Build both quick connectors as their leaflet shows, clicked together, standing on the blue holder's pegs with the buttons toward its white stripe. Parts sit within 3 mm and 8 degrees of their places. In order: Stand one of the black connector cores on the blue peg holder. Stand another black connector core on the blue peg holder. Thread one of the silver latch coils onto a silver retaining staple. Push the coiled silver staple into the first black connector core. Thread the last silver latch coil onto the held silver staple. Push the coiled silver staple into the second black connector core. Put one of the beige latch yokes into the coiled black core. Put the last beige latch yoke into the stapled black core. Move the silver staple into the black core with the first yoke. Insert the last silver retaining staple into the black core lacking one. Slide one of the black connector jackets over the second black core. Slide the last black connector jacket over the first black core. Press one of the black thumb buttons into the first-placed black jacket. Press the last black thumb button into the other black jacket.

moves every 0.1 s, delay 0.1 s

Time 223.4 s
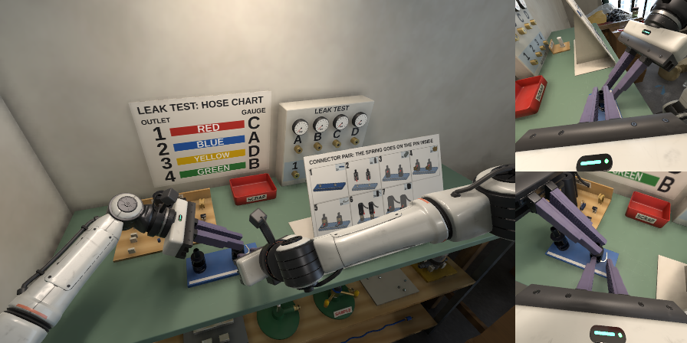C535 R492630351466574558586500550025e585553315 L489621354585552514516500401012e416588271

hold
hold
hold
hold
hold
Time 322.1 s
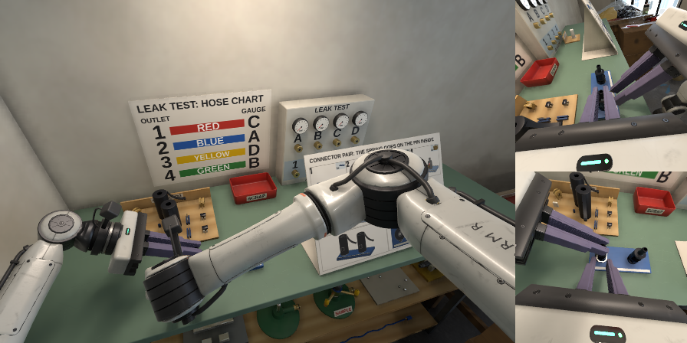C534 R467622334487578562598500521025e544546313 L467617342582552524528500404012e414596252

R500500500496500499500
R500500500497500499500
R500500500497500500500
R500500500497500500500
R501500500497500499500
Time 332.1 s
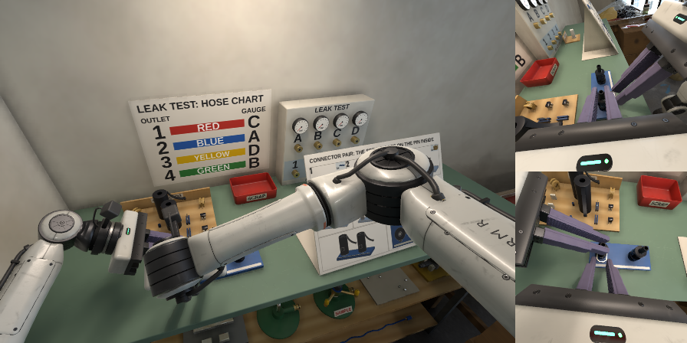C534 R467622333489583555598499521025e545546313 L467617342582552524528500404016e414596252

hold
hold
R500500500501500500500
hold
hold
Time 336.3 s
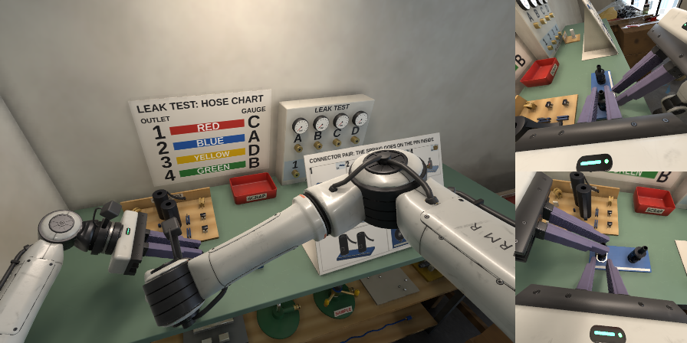C534 R467622333487576563598500521025e544547313 L467617342582552524528500404016e414596252

R500500500500500501500
R500500500501500501500
hold
hold
R500499500501500500500
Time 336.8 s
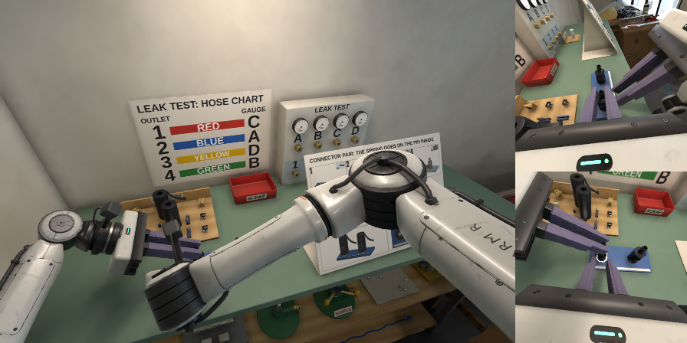C534 R467622333486576564598500521025e544547313 L467617342582552524528500404016e414596252

hold
R500500500
hold
R500500500501500500500
hold
hold
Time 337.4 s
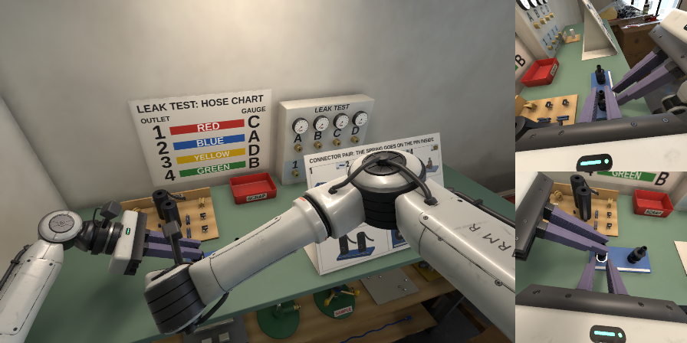C534 R467622333486574565598500521025e543547313 L467617342582552524528500404016e414596252

hold
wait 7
R501500497
R502500494
R502500493
R502501494
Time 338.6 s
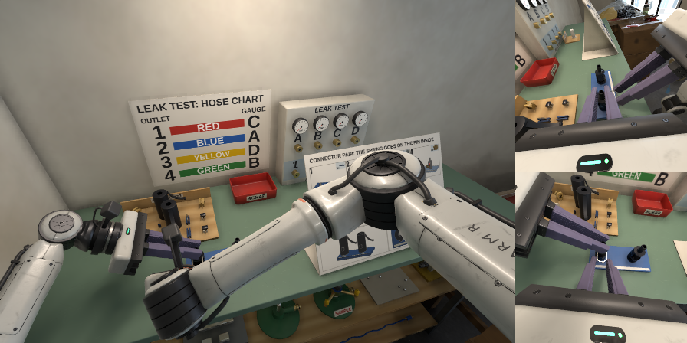C534 R467622332486574565598500521025e543547313 L467617342582552524528500404016e414596252

R502502494
R503502494
R504504496501499500500
R504506499501498500500 L500500500500500500494
R504507501500498500500
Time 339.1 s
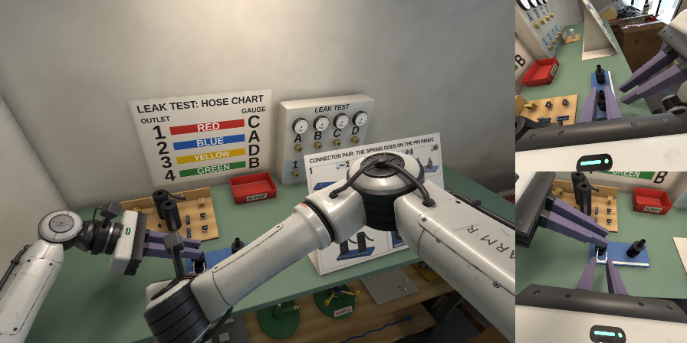C534 R469623329485574566598500522025e544548313 L467617342582552524528500404016e414596252

R504506501499498500500 L500500500500500500494
R504506503500498500500
R503505504500498500500 L500500500500500500496
R500503504
R499501505 L500500500500500500496
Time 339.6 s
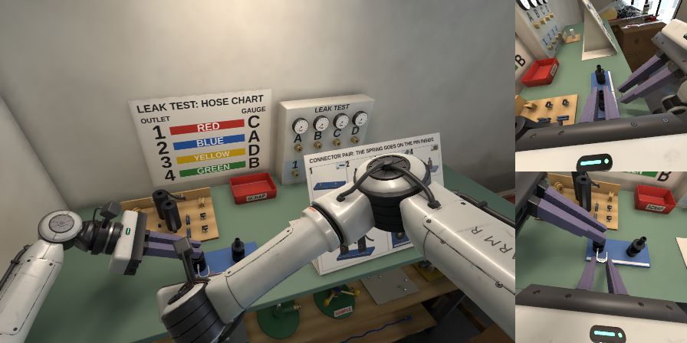C534 R471627330483574565597500525025e547549313 L467617342582552524528500404012e414596252

hold
hold
L500500500500500500504
hold
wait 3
R499500504501498501500
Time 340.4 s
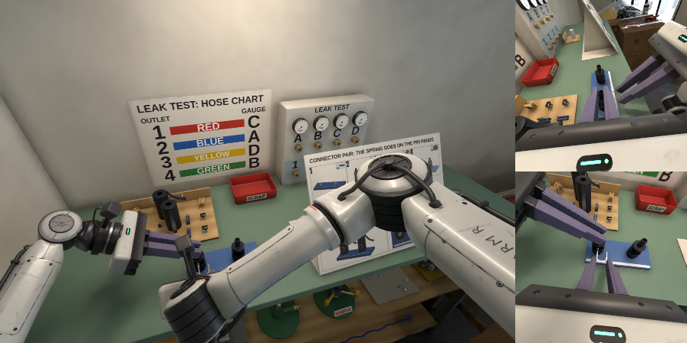C534 R471627331483574565597500525025e547549313 L467617342582552524528500404012e414596252

R499500507501497501500e507502501
R499500508501497500500
R499500508501497500500
R499500507501497500500
R499500505
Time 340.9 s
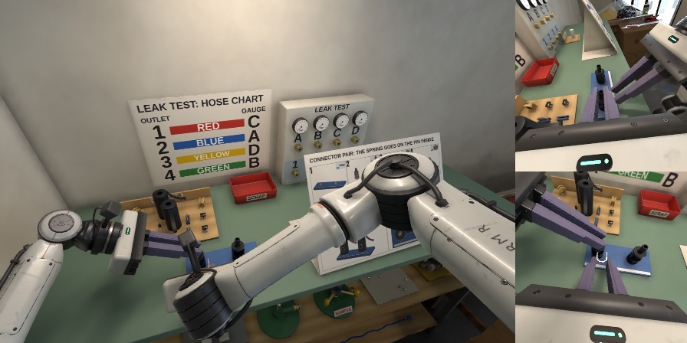C534 R470627335479573565595500531025e550548314 L467617342582552524528500404012e414596252

R499500504500499501500
hold
R500500502
hold
R499500502
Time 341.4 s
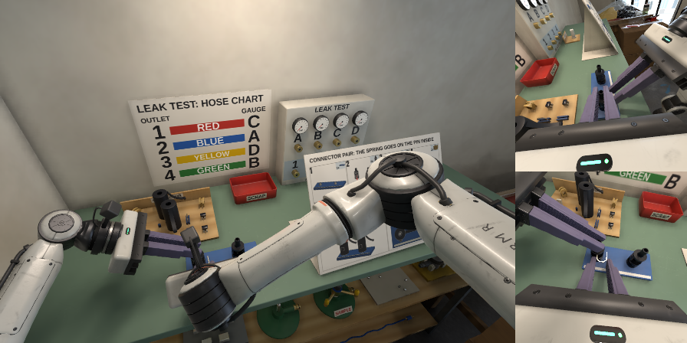C534 R470626337478573565595501532025e551548314 L467617342582552524528500404012e414596252

hold
hold
hold
R500500500
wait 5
R500500501499501499500
hold
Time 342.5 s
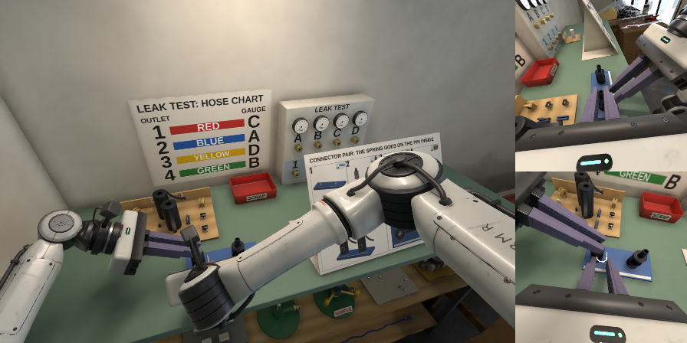C534 R470627337478573565595501531025e550548314 L467617342582552524528500404012e414596252

R499499501
R499499501499500500500
hold
R500500501499500499500
hold
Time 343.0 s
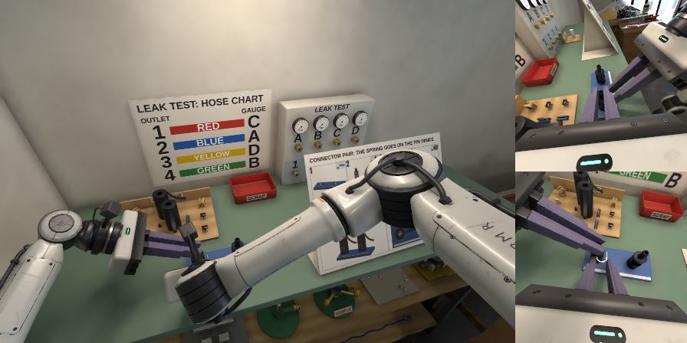C534 R469626338479574564595500531025e550548314 L467617342582552524528500404012e414596252

R500500500499499500500
R500500500499499500500
hold
hold
hold
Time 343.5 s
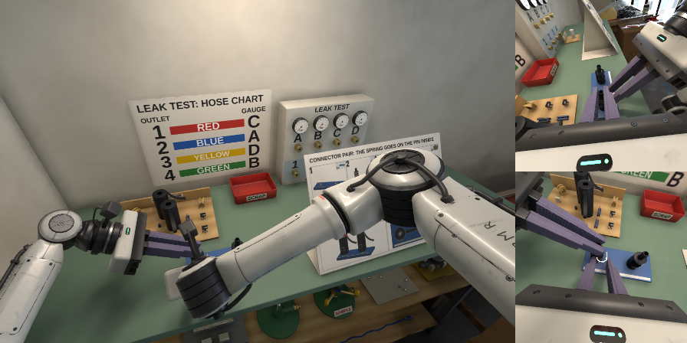C534 R469626338479575562595500532025e551547314 L467617342582552524528500404012e414596252

hold
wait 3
R500500500500499500500
R501500500500498500500
R501500501499498500500
R500500501499498500500
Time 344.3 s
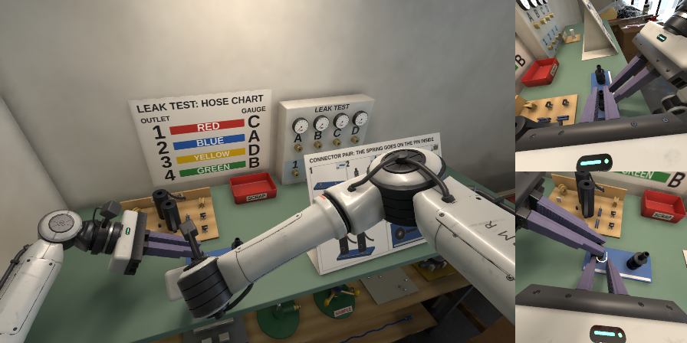C534 R469626338478575562594500534025e552547314 L467617342582552524528500404012e414596252

R500500501500497500500
hold
R501499501500498500500
R500499500500497500500
R500500500500497500500
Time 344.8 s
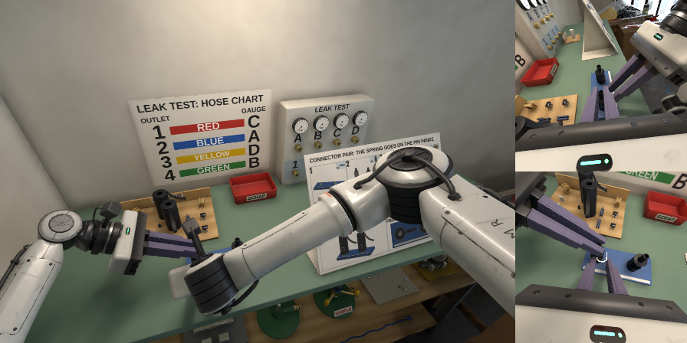C534 R469626338475576561593500537025e553546314 L467617342582552524528500404012e414596252

R500500501500498500500
R501500501500498500500
R501500500500497500500
R500501500500497500500
R500501501499498500500
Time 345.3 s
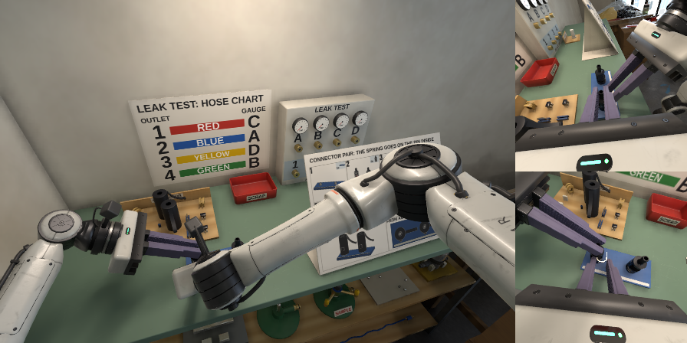C534 R470626338472576559590500543025e556545315 L467617342582552524528500404012e414596252

R500500501499498500500
R500499500500498500500
R501500500500497499500
R501500500500497500500
R500500500500498500500
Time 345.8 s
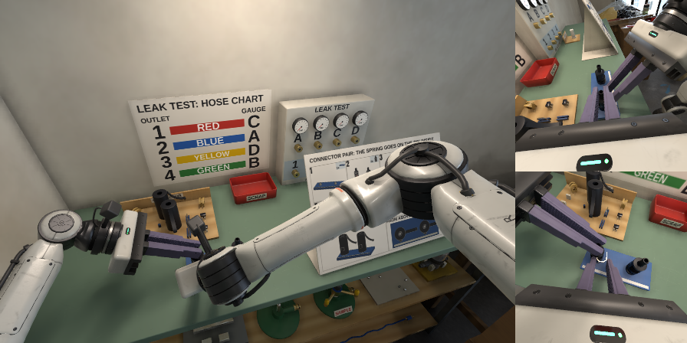C534 R470626339470576557588500547025e558544315 L467617342582552524528500404012e414596252

R500500500500498500500
R500500501500497500500
R500500501500497500500
R500500501500498500500
R500499500500498500500
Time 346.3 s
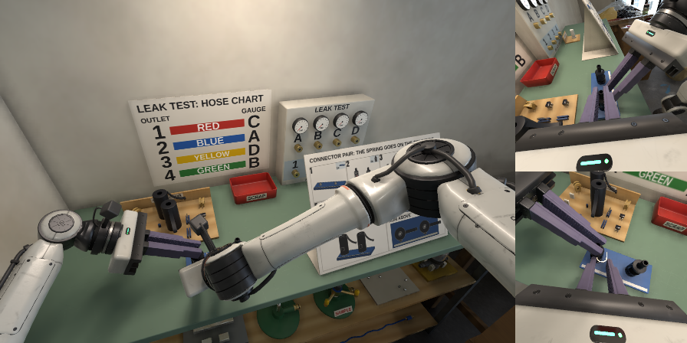C534 R470626339467576556586500550025e559544315 L467617342582552524528500404012e414596252

R500499500500497500500
hold
R500500500500498500500
R500500500500497500500
R501500501500497500500
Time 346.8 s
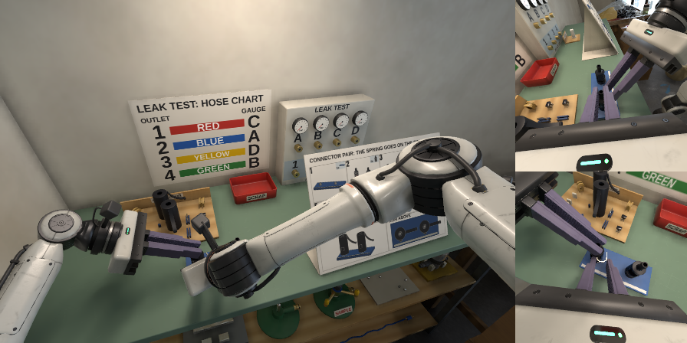C534 R470626339465576554584500554025e561543315 L467617342582552524528500404012e414596252

R501500501499498500500
R501500501499498500500
R500500501500498500500
hold
hold
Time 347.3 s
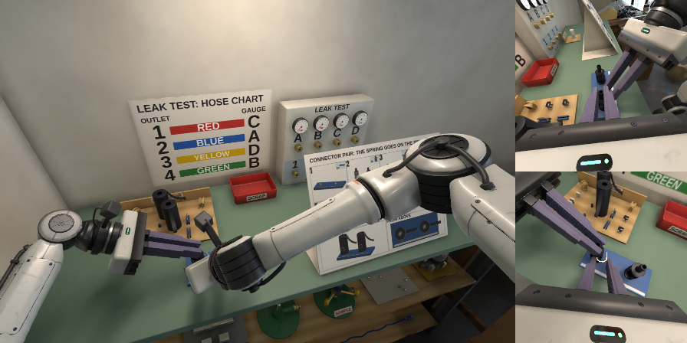C534 R470626339463577552582500558025e563542315 L467617342582552524528500404012e414596252

hold
hold
hold
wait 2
R500500499500501500500
R500500499500502500500
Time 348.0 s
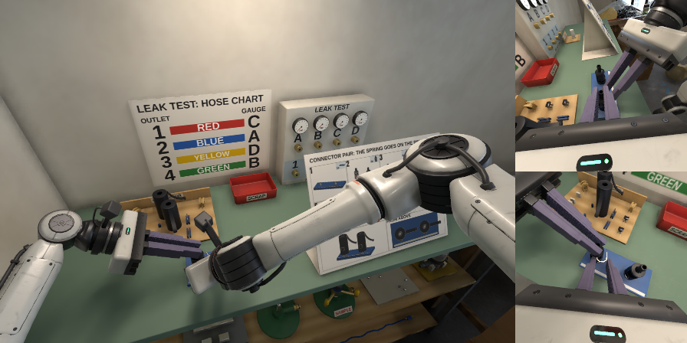C534 R470626339463577552582500558025e563542315 L467617342582552524528500404012e414596252

R500500499500503500500
R500501499501504500500
R500501499501504500500
R499500499500503500500
R499499499500503500500
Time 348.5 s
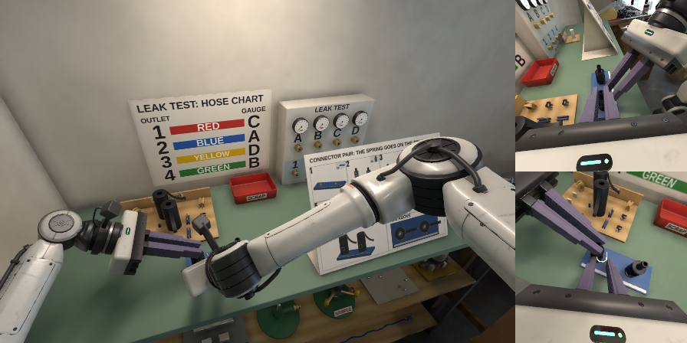C534 R470626339466576555585500552025e560544315 L467617342582552524528500404012e414596252

R500500499500504501500
R500500499501505501500
R499500499501505500500
R499500499500505500500
R499500499500504500500
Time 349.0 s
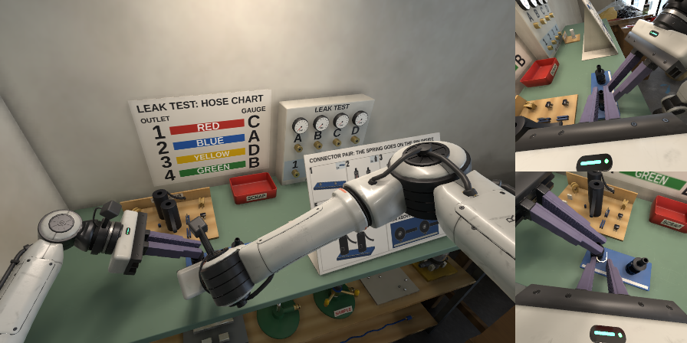C534 R470626338470575558589500546025e557545315 L467617342582552524528500404012e414596252

R500500500501504500500
R500500499501505500500
R499500499500505500500
R499500500500505500500
R499500499500504500500
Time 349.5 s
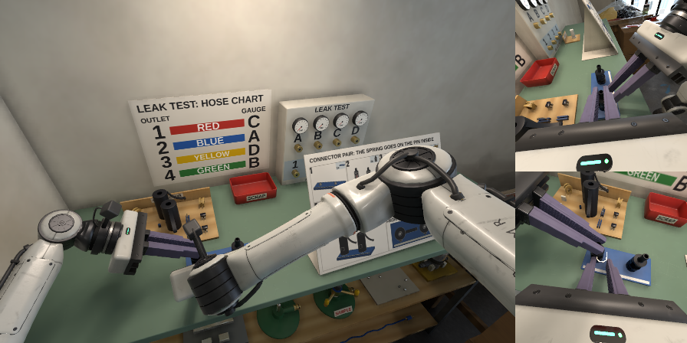C534 R470626338475575561593500538025e554546314 L467617342582552524528500404012e414596252

R499500499500504500500
R500500499501504500500
R500501499501504500500
hold
hold
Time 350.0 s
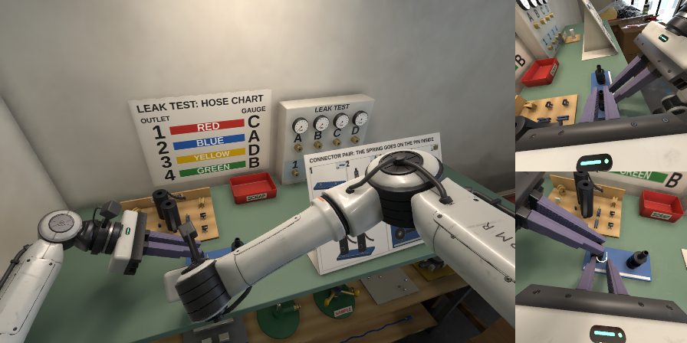C534 R469626337480575564595500530025e550548314 L467617342582552524528500404012e414596252

hold
hold
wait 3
R502499495499501500500
R503499490
R503500488
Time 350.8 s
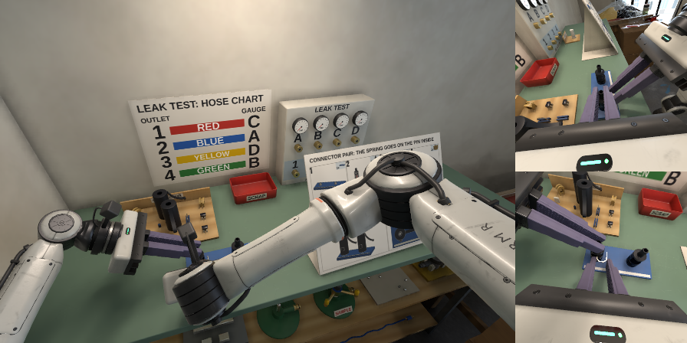C534 R470626335480575563596500529025e550548314 L467617342582552524528500404012e414596252

R503500487499500500500 L500500500500500500514
R502498488498501499500 L500500500500500500505
R501496491498502499500
R497493494498502499500
R495491497498503499500
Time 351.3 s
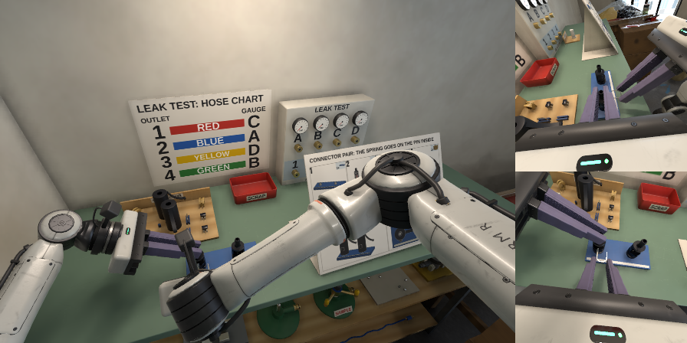C534 R470624330483577561596500527025e548547314 L467617342582552524528500404017e414596252

R494491501498503499500
R494493503497502499500
R495495505497501500500
R497498507498500500500
R498499507498500499500
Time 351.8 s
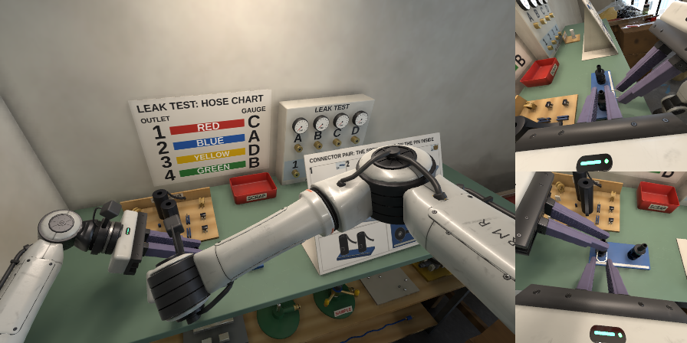C534 R468621332486580558597500524025e546545313 L467617342582552524528500404017e414596252

R498500507497500499500
R498501504 L498500500
R499502502498500500500 L496501499
L495501499
L496501498
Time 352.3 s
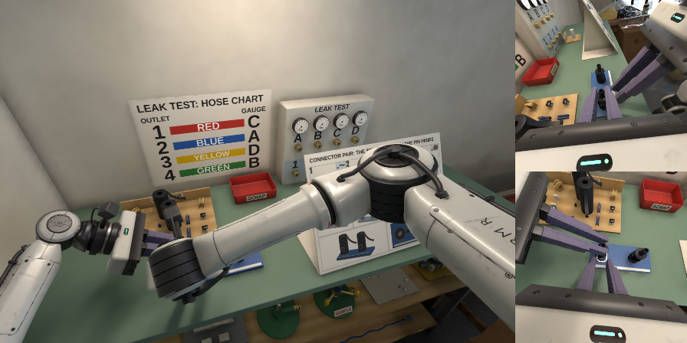C534 R467622334486582555597500524025e546545313 L466617342582552524528500404017e414596252

L498500499
hold
hold
L500500500
hold
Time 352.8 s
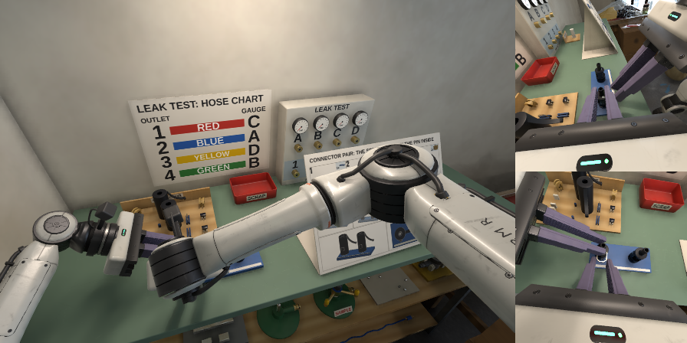C534 R467622334486583555597500524025e546545313 L465617341582552524528500404017e413596251

hold
hold
hold
hold
L500501500
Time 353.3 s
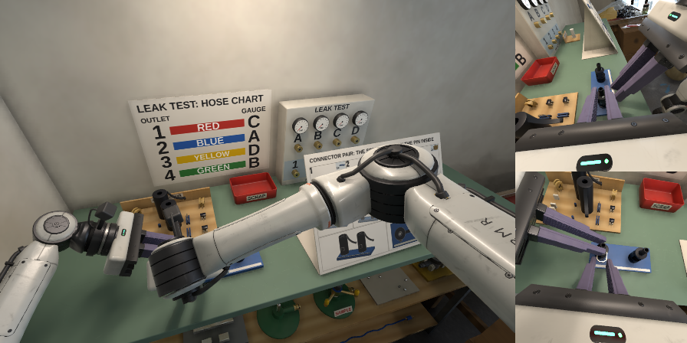C534 R467622334487583555597500524025e546545313 L465617341582552524528500404017e413596251

hold
L500501500
L500501500
L500501500
L500501500
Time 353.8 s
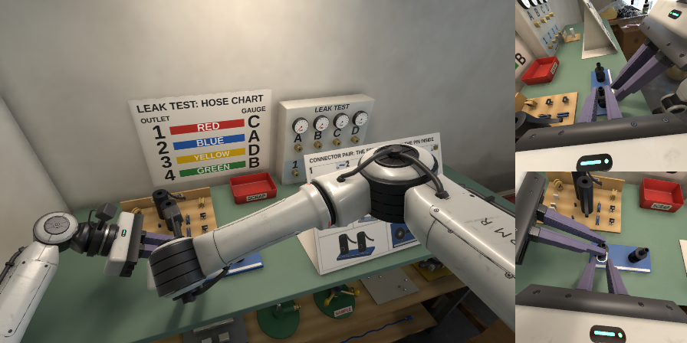C534 R467622334487583555597500524025e546545313 L465618341582552524528500404017e413596251

hold
hold
hold
hold
hold
R501500499
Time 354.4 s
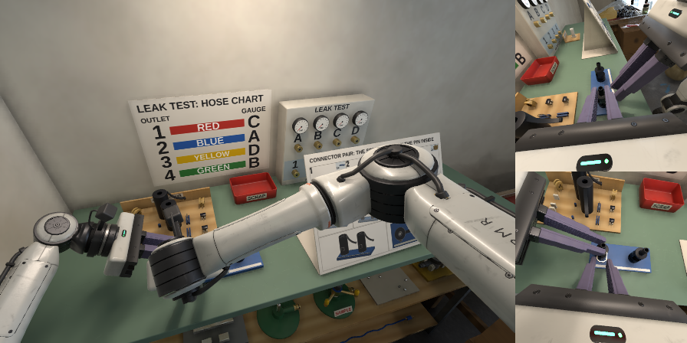C534 R467622334486583555597500524025e546545313 L465618341582552524528500404017e413596251

hold
hold
R500500500
hold
hold
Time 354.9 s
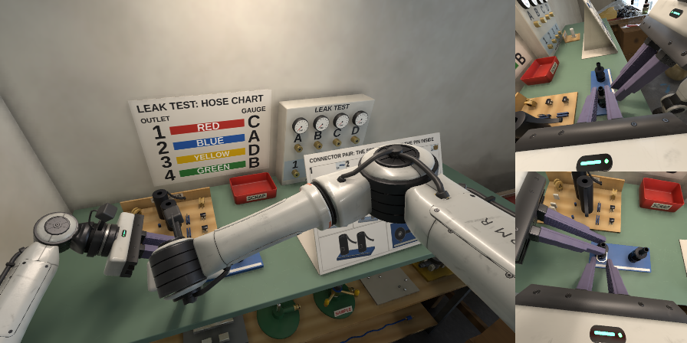C534 R467622333486583555597500524025e546545313 L465618341582552524528500404017e413596251

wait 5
R500500499
hold
hold
hold
hold
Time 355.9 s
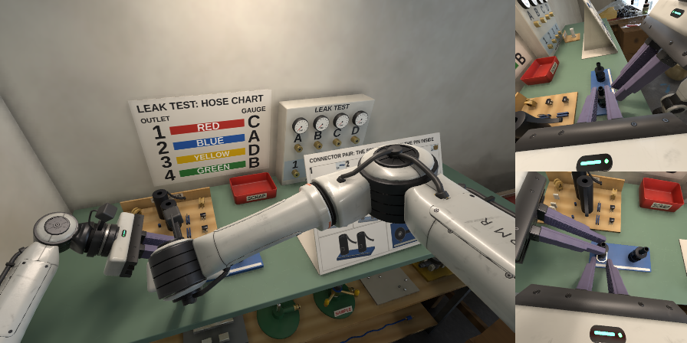C534 R467622333487583555597500524025e546545313 L465618341582552524528500404017e413596251

hold
hold
hold
hold
hold
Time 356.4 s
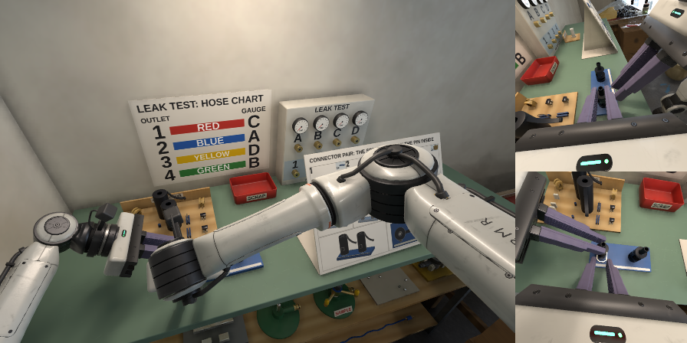C534 R467622333487583555597500524025e546545313 L465618341582552524528500404017e413596251

hold
hold
hold
hold
L501499500
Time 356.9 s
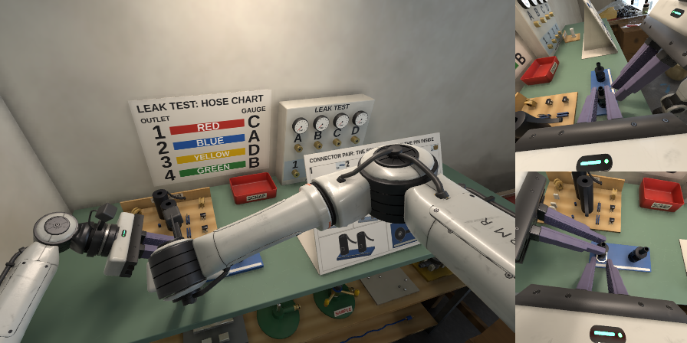C534 R467622333486583555597500524025e546545313 L465618341582552524528500404017e413596251

hold
L501499500
L501498501
L503498501
L504499501
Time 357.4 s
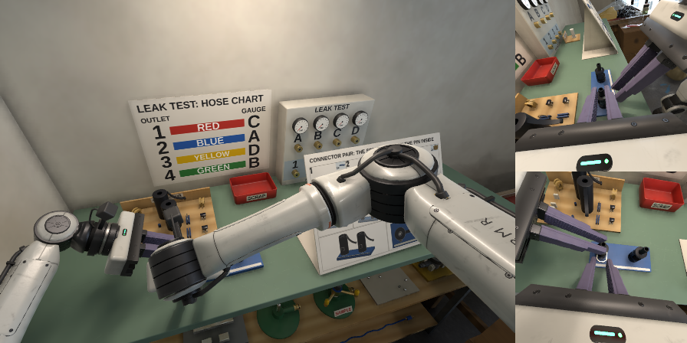C534 R467622333487583555597500524025e546545313 L465617342582552524528500404017e414596252

L504500501
hold
L501500500
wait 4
R500500500501500500500
R500500500502500500500
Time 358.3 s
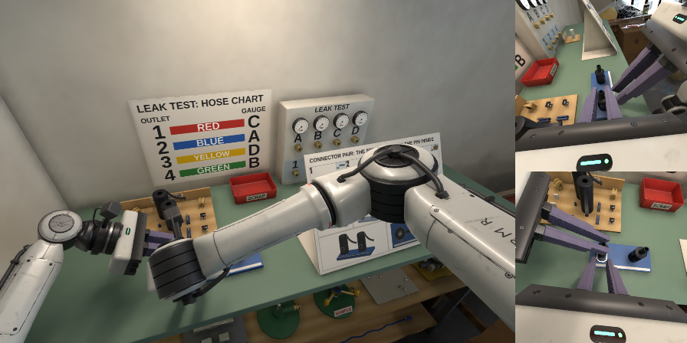C534 R467622333487582555597500524025e546545313 L467617342582552524528500404017e414596252

R500500500502500500500
R500500500502500501500
hold
R500500500501500500500
R500500500502500500500
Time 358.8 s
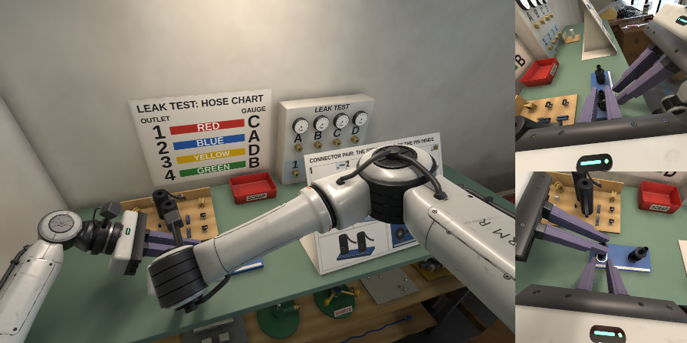C534 R467622333486581558597500524025e546545313 L467617342582552524528500404017e414596252

R500500500502500501500
R500500500502500501500
hold
R500500500502500500500
hold
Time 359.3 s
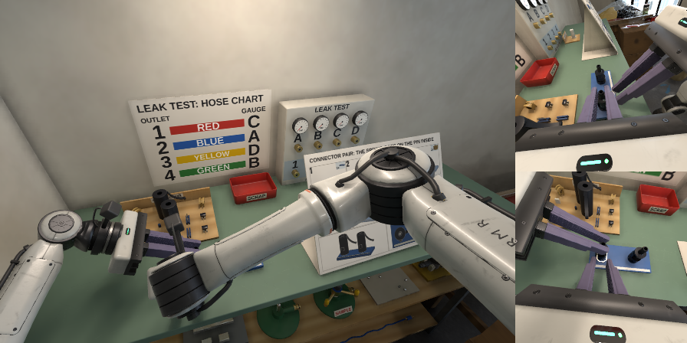C534 R467622333485578560597500524025e546546313 L467617342582552524528500404017e414596252

R500501500502500501500
hold
R500500500502500500500
R500499501502500500500
hold
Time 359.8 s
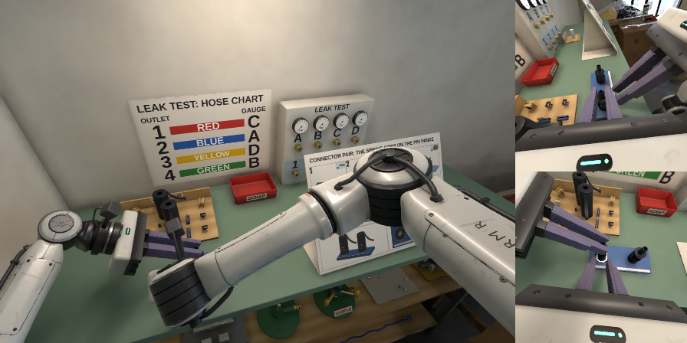C534 R467622333485576563597500524025e545546313 L467617342582552524528500404017e414596252

R500500500501500501500
R500500500502500501500
hold
R500501500502500500500
hold
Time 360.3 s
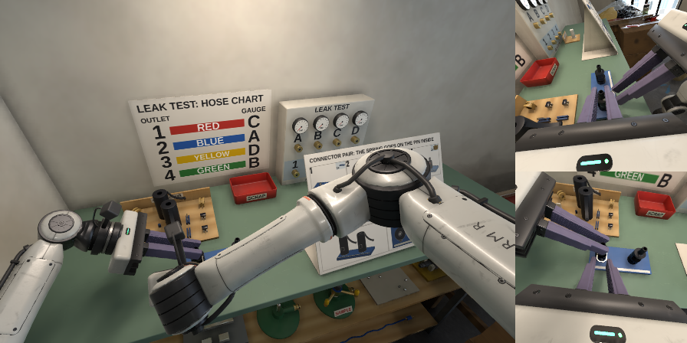C534 R467622333484574565597500524025e545547313 L467617342582552524528500404017e414596252

R500500500502500501500
hold
R500500500
hold
hold
hold
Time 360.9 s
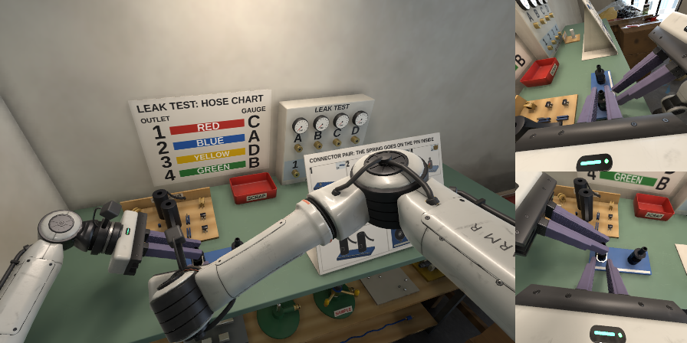C534 R467622333483572567597501524025e545547313 L467617342582552524528500404017e414596252

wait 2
R501500497
R502500494
R503500493
R503500493
R503502494
R504504495500499499500
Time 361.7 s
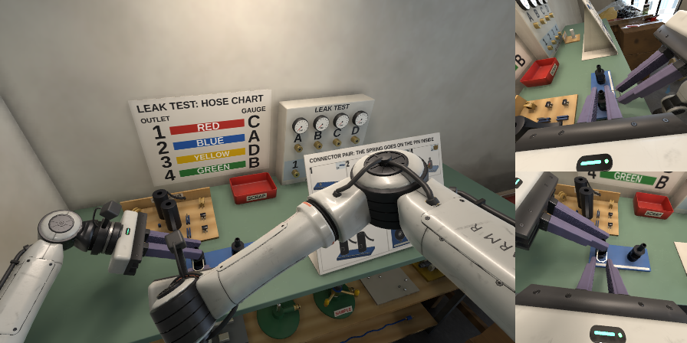C534 R468622330483572567597501524025e545547313 L467617342582552524528500404017e414596252

R504505497500498499500
R505506500500498500500 L500500500500500500493
R505507501499498500500
R504507502499498500500
R502506504500498500500
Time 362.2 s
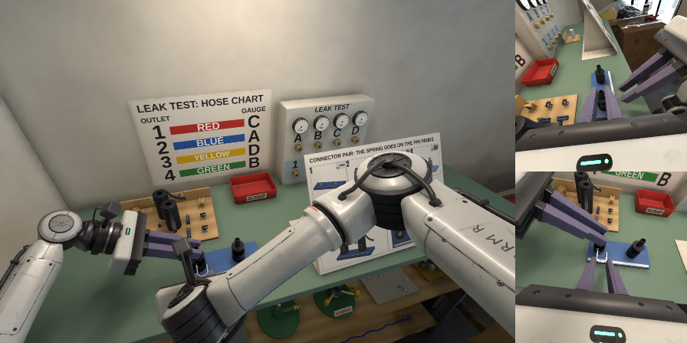C534 R471625329482573566596500527025e547548313 L467617342582552524528500404017e414596252

R501504506
R499502507500499500500
R498500507
R498499507 L500500500500500500496
R498500507
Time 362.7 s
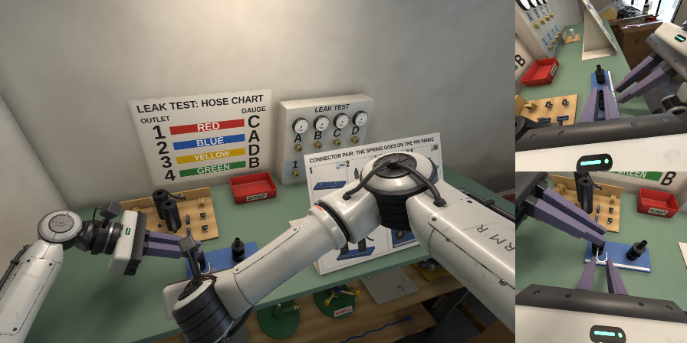C534 R471626333480573565596500529025e549548314 L467617342582552524528500404012e414596252

R498500507 L500500500500500500496
R498500506500499501500
R498500504
R500500503
R500500502
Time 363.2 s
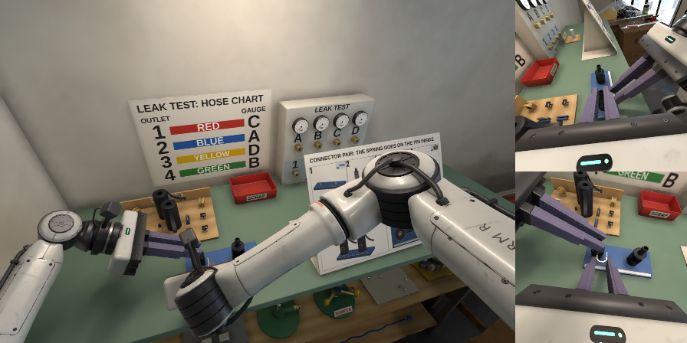C534 R470627336479573565595501530025e549548314 L467617342582552524528500404012e414596252

R499500502
R499500502
hold
R500500501
hold
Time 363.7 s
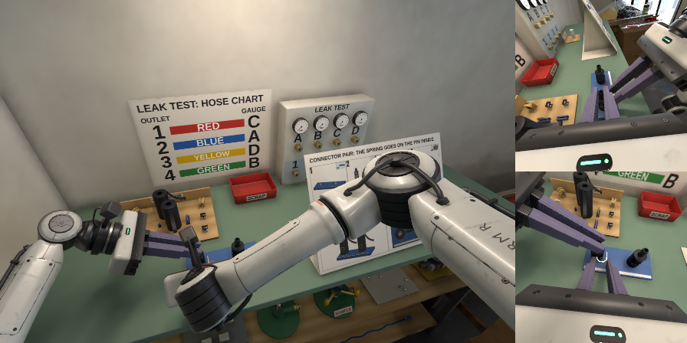C534 R469626337479573565595501530025e550548314 L467617342582552524528500404012e414596252

hold
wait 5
R499500501
hold
R500500501
R500500501
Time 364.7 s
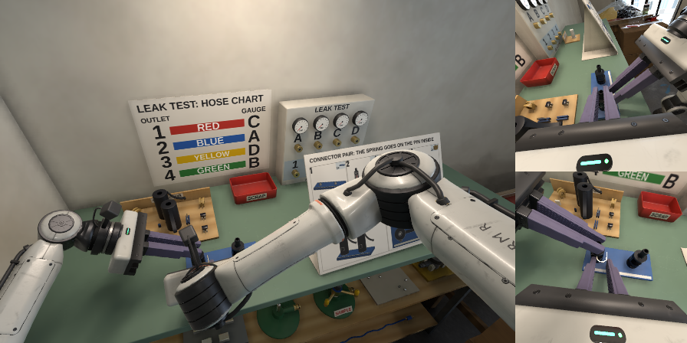C534 R469626337479573565595501530025e549548314 L467617342582552524528500404012e414596252

hold
R500500501500499499500
hold
R500500501500498500500
hold
